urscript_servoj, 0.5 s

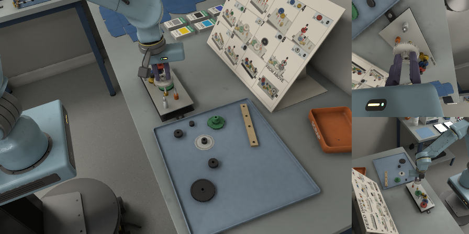R joints 27 22 22 107 -27 61 -87, 517 -79 121, 1 0 -100, -94 33 -1, 18. Torso joints 405. Base. Camera 396 -674 589, 16 67 -73, 92 -36 -12
servoj([0.4681, 0.3903, 0.3849, 1.8624, -0.4723, 1.0674, -1.5173])
rq_move(192)
set_torso([0.405])
set_base([0.000, 0.000, 0.0000])

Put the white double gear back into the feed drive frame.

servoj([0.4245, 0.4302, 0.3795, 1.8953, -0.4717, 0.9853, -1.4328])
rq_move(218)
